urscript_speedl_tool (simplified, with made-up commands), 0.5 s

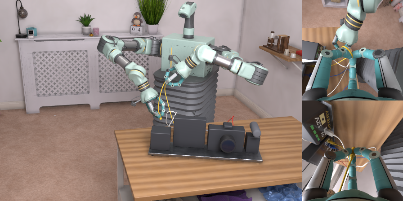R 56 745 1702, 49 84 -22, 27 10 96, 8, tips 0 -10 146, 10 6 146, -11 6 146. L 89 581 1731, -69 71 16, -38 -54 75, 0, tips 0 7 132, 5 -5 132, -8 -4 134. Base. Camera 854, 1 36 93, 100 -2 0

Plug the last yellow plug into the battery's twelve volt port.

right: speedl(in_tool([-0.001, -0.012, 0.002, 0.38, -0.18, 0.07]), a=5)
right: rq_move(255)
right: set_thumb([0.000, 0.000, 0.000])
right: set_index([0.000, 0.000, 0.000])
right: set_middle([0.000, 0.000, 0.000])
left: speedl(in_tool([0.019, -0.050, 0.000, 0.03, -0.01, -0.01]), a=5)
left: rq_move(199)
left: set_thumb([0.000, 0.038, 0.012])
left: set_index([0.041, -0.025, 0.019])
left: set_middle([-0.043, -0.026, 0.020])
set_base([0.000, 0.000, 0.000])
